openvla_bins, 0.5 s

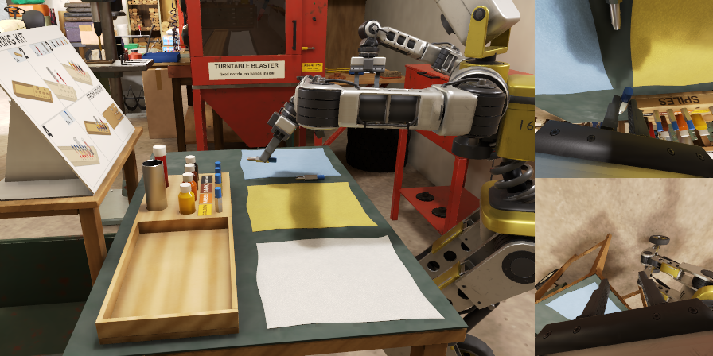R 334 -284 1469, -2 98 17, 99 5 -16, 51. L -5 -57 1151, -55 79 27, -16 21 -96, 16. Base. Camera 453, -1 -93 -37

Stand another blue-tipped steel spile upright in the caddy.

128 128 128 128 128 128 118 119 125 120 88 176 153 0 128 128 128
